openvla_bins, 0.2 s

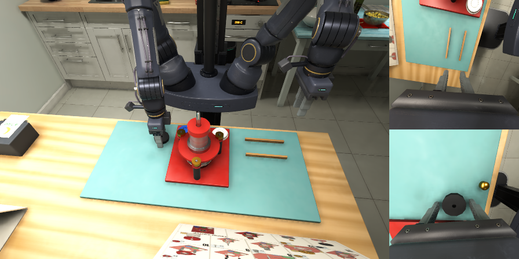R -126 26 811, 3 68 73, 1 -73 68, 73. L 308 -63 626, 3 68 73, 3 -73 68, 28. Base. Camera 1495, -3 -68 -73

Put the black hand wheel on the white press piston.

128 128 128 128 128 128 102 128 128 128 128 128 128 64 128 128 128
